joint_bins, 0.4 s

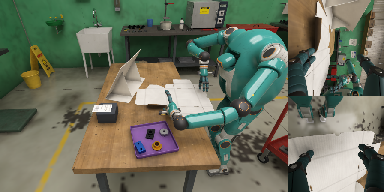R joints 62 50 -72 138 59 -70 13, 255 -30 857, 2 39 -92, 5 92 39, 115, tips 0 -67 146, 12 65 147, -12 66 146. L joints 45 38 -21 48 133 -80 81, 561 192 905, 16 -98 -9, 1 -9 100, 108, tips 0 63 146, 12 -62 147, -12 -62 147. Torso joints 483. Base. Camera 710 1049 1495, -1 -84 -54, -100 2 -2

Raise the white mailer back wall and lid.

119 125 115 114 113 140 121 233 128 128 128 128 128 128 128 128 128 128 128 128 127 128 128 128 223 128 128 128 128 128 128 128 128 128 128 128 128 128
